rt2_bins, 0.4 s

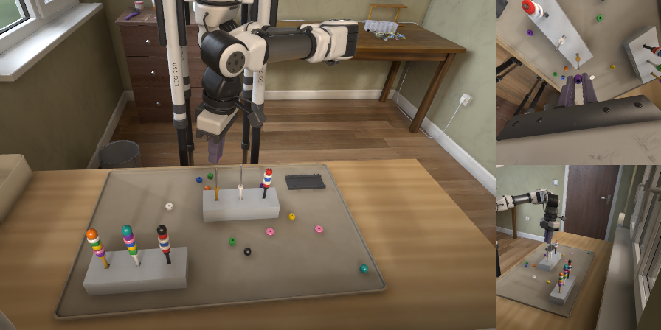R 661 -27 969, -4 -9 -100, 91 -42 0, 15. Base. Camera 1180 -34 1366, -76 12 -63, 11 99 5

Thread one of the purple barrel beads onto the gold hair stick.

0 129 128 120 128 128 128 255 128 128 128
